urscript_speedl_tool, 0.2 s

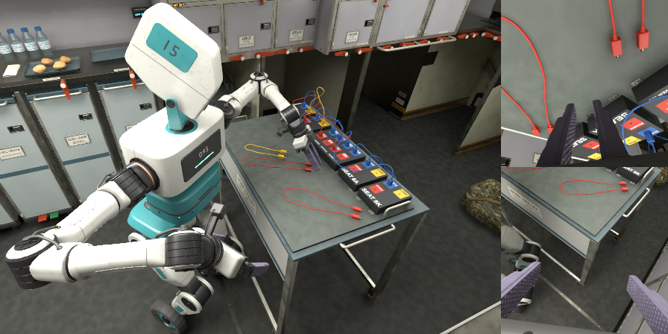R -16 662 449, 37 78 51, 81 0 -59, 128. L 294 820 990, 52 84 -18, 32 0 95, 26. Base. Camera 1728, 1 64 77, 100 -1 0

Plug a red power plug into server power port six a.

speedl(in_tool([0.000, 0.000, 0.000, 0.00, 0.00, 0.00]), a=5) # right
rq_move(0) # right
speedl(in_tool([0.000, 0.000, 0.000, 0.00, 0.00, 0.00]), a=5) # left
rq_move(204) # left
set_base([0.000, 0.000, 0.41])
